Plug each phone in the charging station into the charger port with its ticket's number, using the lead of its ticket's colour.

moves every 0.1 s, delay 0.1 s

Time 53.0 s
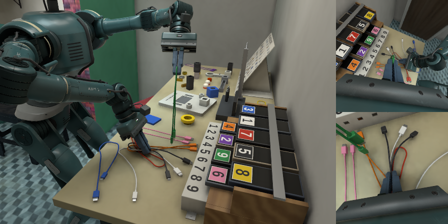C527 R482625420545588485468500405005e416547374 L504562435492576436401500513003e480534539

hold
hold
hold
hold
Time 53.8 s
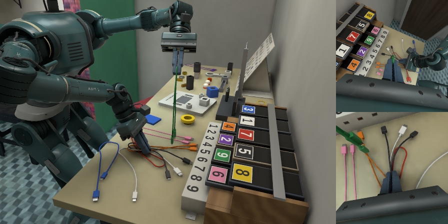C527 R482625420545588485468500405005e416547374 L504562435492576436401500513003e480534539

L499500504504506500500
L498500506505507499500
L497500508506510498500
L496499510507512498500
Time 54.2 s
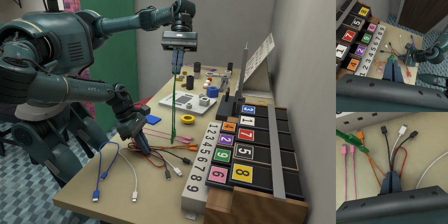C527 R482625420545588485468500405005e416547374 L503562437487581443403500523003e479533536

L496499513508513497500
L496499516509515497500
L496499517509515496500
L496498517509515495500
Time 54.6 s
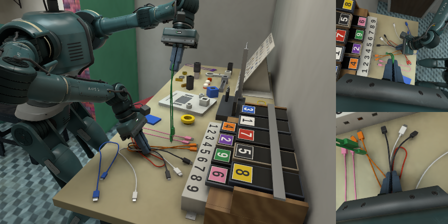C527 R482625420545588485468500405005e416547374 L502561443480588457410500543003e477531532

L497498518509515495500
L497499519509516495500
L497499519508516494500
L497499519507515494500
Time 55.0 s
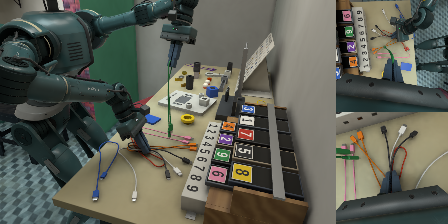C527 R482625420545588485468500405005e416547374 L500561451479594473422500563003e475528529

L498500519507515493500
L498500519507515492500
L498501518507515492500
L498502518506515493500
